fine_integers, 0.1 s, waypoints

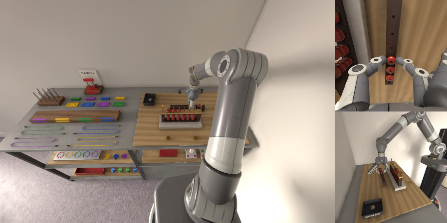R 653 -122 76, 6 -1 -100, 99 -14 6, 24, tips 0 -25 176, 30 125 156, 0 23 179, -30 123 159. Base. Camera 17 145 774, 65 -10 -76, -15 -99 0
65257,-12176,7634,23380,20348,585,2373,0,-2453,17610,3034,12546,15604,0,2250,17856,-3034,12268,15887,0,0,0

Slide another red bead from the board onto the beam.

65248,-12169,7713,23296,20456,579,773,0,-2153,17410,3034,12046,16104,0,1550,17556,-3034,12168,15887,-5,-1,-4
